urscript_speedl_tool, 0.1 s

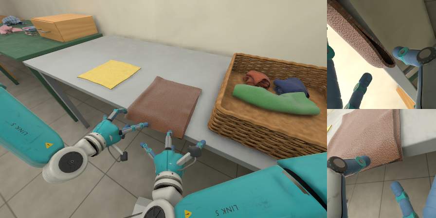R 25 342 187, 11 34 93, 14 92 -35, 44, tips 0 -29 123, 96 0 109, 0 28 124, -95 0 110. L -143 344 279, 34 33 88, 3 93 -36, 45, tips 0 29 123, 91 0 113, 0 -29 123, -93 0 112. Base. Head 13 46. Camera 341, 0 72 70, 100 0 0

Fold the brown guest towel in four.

speedl(in_tool([0.013, -0.007, 0.036, 0.00, 0.00, 0.00]), a=5) # right
rq_move(154) # right
set_thumb([0.000, 0.000, 0.000]) # right
set_index([0.000, 0.000, 0.000]) # right
set_middle([0.000, 0.000, 0.000]) # right
set_ring([0.000, 0.000, 0.000]) # right
speedl(in_tool([0.004, -0.009, 0.048, 0.00, 0.00, 0.00]), a=5) # left
rq_move(153) # left
set_thumb([0.000, 0.013, 0.000]) # left
set_index([0.000, 0.000, 0.000]) # left
set_middle([0.000, 0.000, 0.000]) # left
set_ring([0.000, 0.000, 0.000]) # left
set_base([0.000, 0.000, 0.00])
set_head([0.00, 0.00])
